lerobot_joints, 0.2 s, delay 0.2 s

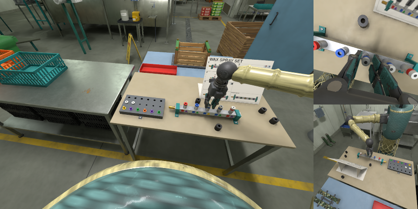R joints 104 55 71 116 95 80 -121, 665 -241 79, 0 1 -100, 0 -100 -1, 31. Torso joints 643. Base. Camera 128 11 620, 66 10 -74, 15 -99 0
{"j1.pos": 104.4, "j2.pos": 55.1, "j3.pos": 71.0, "j4.pos": 115.6, "j5.pos": 94.6, "j6.pos": 79.6, "j7.pos": -121.1, "grip.pos": 28, "t1.pos": 642.6, "forward.pos": 0.0, "left.pos": 0.0, "turn_left.pos": 0.0}

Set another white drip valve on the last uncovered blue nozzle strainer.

{"j1.pos": 104.6, "j2.pos": 55.1, "j3.pos": 71.1, "j4.pos": 115.6, "j5.pos": 94.8, "j6.pos": 79.8, "j7.pos": -121.2, "grip.pos": 31, "t1.pos": 642.8, "forward.pos": 0.1, "left.pos": 0.0, "turn_left.pos": 0.0}
